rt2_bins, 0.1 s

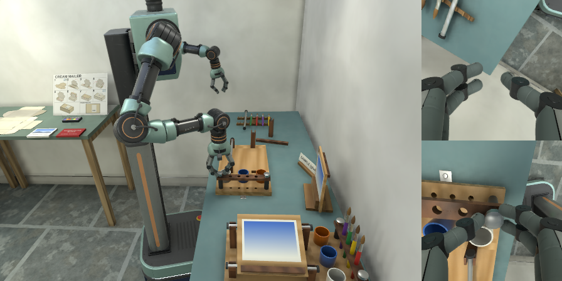R 228 -320 102, 0 0 -100, -99 12 0, 17, tips 0 -17 144, 12 16 145, -12 18 146. L 372 422 192, 15 3 -99, -97 -21 -15, 22, tips 0 20 146, 12 -19 147, -12 -19 146. Base. Camera 83 -1252 767, 11 87 -48, 99 -16 -6

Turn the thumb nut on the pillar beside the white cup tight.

0 128 128 128 128 126 84 254 128 128 128 128 128 128 128 128 128 128 128 128 128 128 128 211 128 128 128 128 128 128 128 128 128 128 128 128
